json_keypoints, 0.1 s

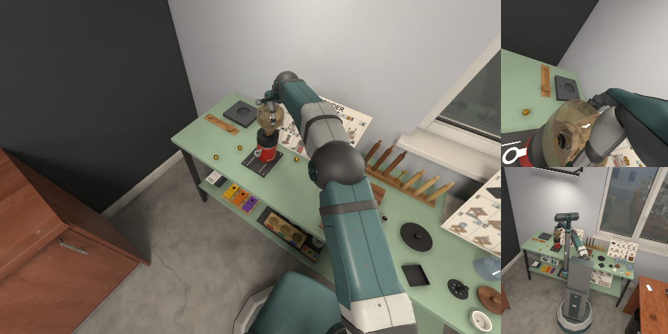R 601 563 282, 0 0 -100, 70 71 0, 96, tips 17 -23 117, 21 108 123, 4 103 126. Base. Head 37 54. Camera -1 217 861, 47 35 -81, 60 -80 0
{"arm": {"points": [601.1, 563.6, 402.3, 560.4, 522.1, 282.4, 642.1, 604.5, 282.3], "thumb": [16.5, -22.5, 117.0], "index": [21.2, 107.9, 123.2], "middle": [4.3, 103.0, 125.8]}, "base": [0.0, 0.0, 0.000], "head": [0.637, 0.948]}

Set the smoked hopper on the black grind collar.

{"arm": {"points": [600.7, 562.4, 402.9, 560.4, 521.3, 282.7, 642.1, 603.6, 283.1], "thumb": [15.1, -21.0, 117.3], "index": [20.2, 98.3, 125.9], "middle": [4.9, 96.2, 126.0]}}
